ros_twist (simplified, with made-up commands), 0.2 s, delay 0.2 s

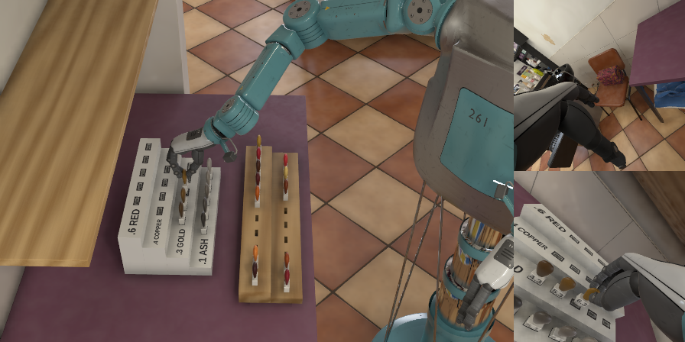R 447 -573 130, 7 -14 -99, 61 -78 15, 5, tips 15 38 124, 24 57 125, 7 58 125. L 373 169 270, 0 0 -100, -100 0 0, 96, tips 15 12 123, 21 -106 124, 4 -106 125. Base. Camera 1169 433 1247, -51 -54 -67, -72 69 0

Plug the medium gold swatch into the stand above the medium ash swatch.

right_twist: {linear: {x: 0.001, y: 0.000, z: -0.015}, angular: {x: 0.00, y: 0.00, z: 0.00}}
right_gripper: {position: 0.000}
right_thumb: {thumb_x: 0.000, thumb_y: 0.000, thumb_z: 0.000}
right_index: {index_x: 0.000, index_y: 0.000, index_z: 0.000}
right_middle: {middle_x: 0.000, middle_y: 0.000, middle_z: 0.000}
left_twist: {linear: {x: 0.000, y: 0.000, z: 0.000}, angular: {x: 0.00, y: 0.00, z: 0.00}}
left_gripper: {position: 0.096}
left_thumb: {thumb_x: 0.000, thumb_y: 0.000, thumb_z: 0.000}
left_index: {index_x: 0.000, index_y: 0.000, index_z: 0.000}
left_middle: {middle_x: 0.000, middle_y: 0.000, middle_z: 0.000}
cmd_vel: {linear: {x: 0.000, y: 0.000}, angular: {z: 0.00}}
